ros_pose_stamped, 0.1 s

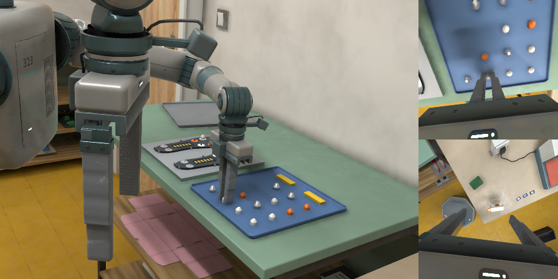R 394 -456 321, 0 0 -100, 0 -100 0, 128. L 529 185 20, 0 0 -100, 56 -83 -1, 15. Base. Camera 503 -921 595, -2 93 -36, 100 5 7
right_pose: {position: {x: 0.3936, y: -0.4561, z: 0.3206}, orientation: {x: -1.000, y: 0.000, z: 0.001, w: 0.001}}
right_gripper: {position: 0.1280}
left_pose: {position: {x: 0.5294, y: 0.1854, z: 0.0198}, orientation: {x: -0.956, y: -0.295, z: 0.001, w: 0.002}}
left_gripper: {position: 0.0149}
base: {forward: 0.0000, left: 0.0000, turn_left: 0.000}

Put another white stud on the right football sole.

right_pose: {position: {x: 0.3937, y: -0.4561, z: 0.3205}, orientation: {x: -1.000, y: 0.000, z: 0.001, w: 0.001}}
left_pose: {position: {x: 0.5290, y: 0.1850, z: 0.0310}, orientation: {x: -0.956, y: -0.295, z: 0.001, w: 0.002}}
left_gripper: {position: 0.0000}
base: {forward: -0.0001, left: 0.0001, turn_left: 0.000}
